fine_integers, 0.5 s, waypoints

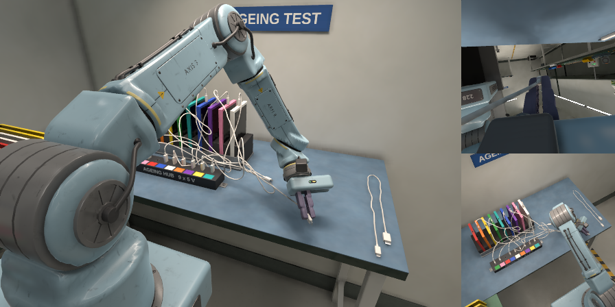R 436 -228 869, -71 -41 -57, 49 -87 0, 6. Camera -77 -248 1271, 82 34 -45, 38 -92 0
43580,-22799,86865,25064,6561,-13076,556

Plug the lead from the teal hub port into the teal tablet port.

36751,-30918,90279,25092,6553,-13065,0
